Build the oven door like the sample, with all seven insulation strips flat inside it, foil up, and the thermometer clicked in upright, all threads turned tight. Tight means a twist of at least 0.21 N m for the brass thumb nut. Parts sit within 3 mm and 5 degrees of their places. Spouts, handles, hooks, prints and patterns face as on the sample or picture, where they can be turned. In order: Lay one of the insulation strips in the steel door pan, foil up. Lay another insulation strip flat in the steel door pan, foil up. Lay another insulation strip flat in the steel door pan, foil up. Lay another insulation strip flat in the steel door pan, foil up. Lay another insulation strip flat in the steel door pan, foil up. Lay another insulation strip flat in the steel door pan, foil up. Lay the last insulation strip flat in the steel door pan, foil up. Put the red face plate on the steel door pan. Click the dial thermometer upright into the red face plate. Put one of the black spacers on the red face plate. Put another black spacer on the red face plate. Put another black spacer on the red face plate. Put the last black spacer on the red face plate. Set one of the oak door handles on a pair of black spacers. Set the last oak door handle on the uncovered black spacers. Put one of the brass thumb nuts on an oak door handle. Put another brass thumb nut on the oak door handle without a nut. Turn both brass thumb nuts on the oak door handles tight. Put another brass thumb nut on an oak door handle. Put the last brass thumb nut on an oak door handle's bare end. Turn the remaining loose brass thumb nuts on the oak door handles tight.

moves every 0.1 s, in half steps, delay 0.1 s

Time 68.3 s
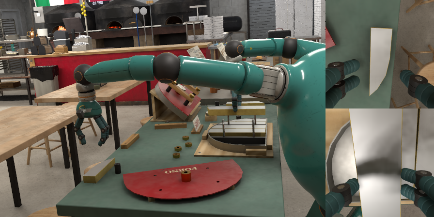C513 R565592638499600500528501596050t500466645i512533647m488533646e632540672 L428599576499600500403499526052t500535646i512466647m488466647e498536548

R501552504 L499556504
R499562506495502503500 L499570504
R499560506490502506500 L500578502
R497548505486500509500 L500570502
R497536503483500511500 L500556502
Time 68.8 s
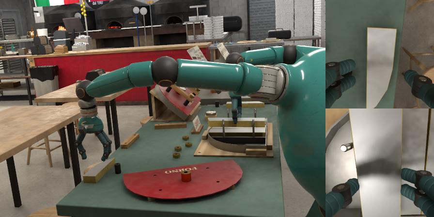C513 R565606639497600496529504596050t500466645i512533647m488533646e633549674 L427615576500600500403499526063t500540646i512461647m488461647e496540550

R498524502488500508500 L500538500
R500518500 L500524500
R502512498 L498512498
R505508497
R508504500
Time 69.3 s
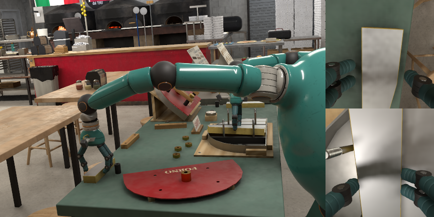C513 R565613639492599488528514595050t500466645i512533647m488533646e637556677 L427625576499600500403499526063t500541646i512461647m488461647e495543553

R508502500
R504502501498500498500
R502504502499500496500
R502504502499500496500
R501502504
